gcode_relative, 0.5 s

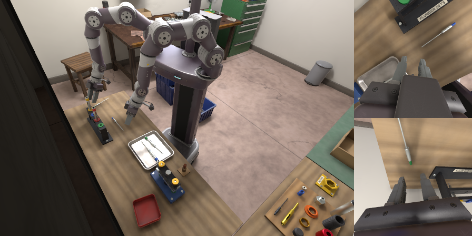R 402 -416 828, 48 2 -88, -3 100 0, 36. L 415 -63 877, 29 -22 -93, -85 -51 -14, 31. Base. Camera 884 521 1625, -62 -36 -70, -57 81 9

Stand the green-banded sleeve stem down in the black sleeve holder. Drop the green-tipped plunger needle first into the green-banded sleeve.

T2 G91 G1 X-9.5 Y63.4 Z-9.6 A20.3 B12.1 C-15.0 S30.7
